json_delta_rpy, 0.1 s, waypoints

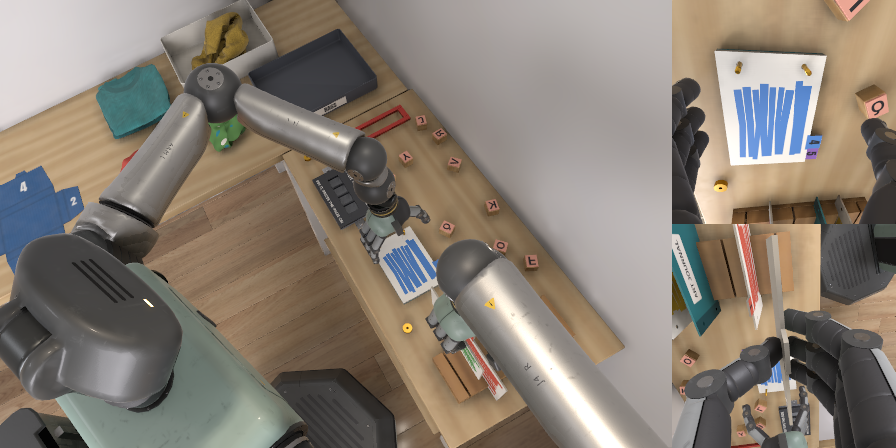R 402 -195 1056, -5 4 -100, -93 36 6, 0, tips 0 -8 144, 23 7 146, 0 7 146, -23 7 146. L 531 53 883, 11 -9 -99, 93 -34 13, 124, tips 0 72 144, 23 -70 146, 0 -70 146, -23 -70 147. Base. Camera 191 -289 1892, 24 41 -88, 68 -72 -15

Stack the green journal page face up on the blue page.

{"right": {"position": {"x": 53.4, "y": 29.2, "z": -1.9}, "rotation": {"roll": 11.5, "pitch": 15.3, "yaw": -13.2}, "thumb": {"thumb_x": 0.0, "thumb_y": 22.0, "thumb_z": -13.2}, "index": {"index_x": 0.0, "index_y": -12.3, "index_z": -6.2}, "middle": {"middle_x": 0.0, "middle_y": -12.8, "middle_z": -5.5}, "ring": {"ring_x": 0.0, "ring_y": -11.8, "ring_z": -5.7}}, "left": {"position": {"x": 3.3, "y": -40.0, "z": 64.4}, "rotation": {"roll": -9.4, "pitch": -17.5, "yaw": -13.0}, "thumb": {"thumb_x": 0.0, "thumb_y": 0.0, "thumb_z": 1.0}, "index": {"index_x": 0.0, "index_y": 0.0, "index_z": 0.1}, "middle": {"middle_x": 0.0, "middle_y": 0.1, "middle_z": 0.1}, "ring": {"ring_x": 0.0, "ring_y": 0.9, "ring_z": -0.1}}, "base": {"forward": -0.9, "left": 0.1, "turn_left": 0.0}}
